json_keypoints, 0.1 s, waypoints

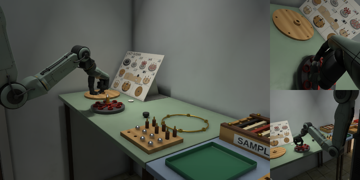R 556 103 70, 3 0 -100, 95 31 3, 6, tips 22 37 128, 24 70 131, 8 54 76, -14 51 67. Base. Camera -20 -947 380, 60 77 -23, 79 -62 1
{"arm": {"points": [553.2, 102.6, 190.1, 544.2, 99.1, 69.8, 568.5, 106.9, 70.5], "thumb": [22.5, 37.4, 128.5], "index": [24.4, 70.1, 130.9], "middle": [8.0, 53.8, 75.5], "ring": [-13.5, 51.3, 67.1]}, "base": [0.0, 0.0, 0.000]}

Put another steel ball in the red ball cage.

{"arm": {"points": [553.9, 103.1, 148.1, 548.0, 101.6, 27.8, 567.1, 107.6, 28.5], "thumb": [22.8, 41.4, 127.0], "index": [24.5, 65.1, 128.0], "middle": [8.0, 53.4, 76.2], "ring": [-13.5, 51.4, 67.1]}, "base": [-0.2, 0.0, 0.000]}
